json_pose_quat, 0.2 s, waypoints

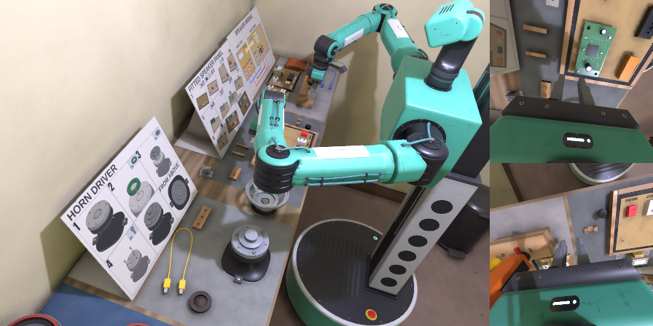R 406 -310 129, 0 0 -100, 2 100 0, 19. L 515 85 79, 1 0 -100, -100 1 -1, 27. Base. Camera 371 1124 950, 14 -73 -67, -95 -29 12
{"right": {"position": [0.406, -0.310, 0.129], "rotation": [0.000, -0.011, -1.000, 0.000], "gripper": 0.019}, "left": {"position": [0.515, 0.085, 0.079], "rotation": [0.003, -0.702, 0.712, -0.005], "gripper": 0.027}, "base": [0.000, 0.000, 0.000]}

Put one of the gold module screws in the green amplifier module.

{"right": {"position": [0.405, -0.310, 0.129], "rotation": [0.000, -0.012, -1.000, 0.000]}, "left": {"position": [0.544, 0.128, 0.076], "rotation": [0.004, -0.702, 0.712, -0.005]}}
